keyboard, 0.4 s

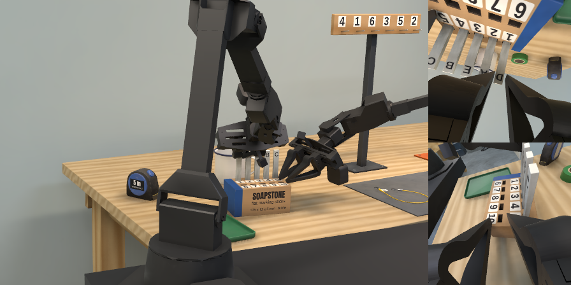R 174 427 1426, -72 55 -43, -52 0 85, 24. L 67 373 1421, -24 57 78, -96 0 -29, 17. Camera 498, 1 24 97, 100 -3 0

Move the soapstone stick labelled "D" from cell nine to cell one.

L> r18 s1 i1 e1
